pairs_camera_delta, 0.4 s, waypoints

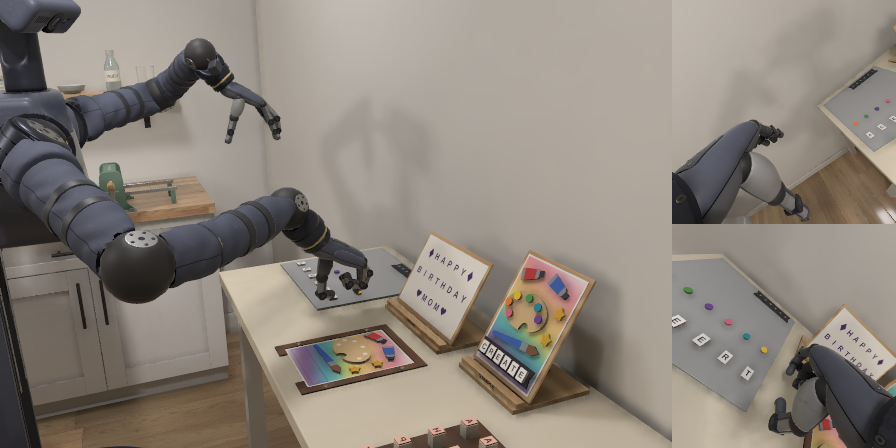R 16 139 1142, 5 95 30, 91 -16 37, 22, tips 17 21 106, 16 73 108, 6 43 74, -10 40 66, -22 40 59. L -200 -210 1457, 3 96 29, -95 12 -28, 96, tips 15 12 123, 21 -106 124, 4 -106 125, -13 -107 122, -28 -104 102. Camera 495, -4 -96 -29

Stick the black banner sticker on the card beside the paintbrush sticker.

R: position x=+94 y=-37 z=+133 rotation rx=+0.5 ry=+2.6 rz=-0.1 thumb thumb_x=+0 thumb_y=+0 thumb_z=+0 index index_x=+0 index_y=+0 index_z=+0 middle middle_x=+0 middle_y=+0 middle_z=+0 ring ring_x=+0 ring_y=+0 ring_z=+0 little little_x=+0 little_y=+0 little_z=+0 | L: position x=+0 y=+0 z=+0
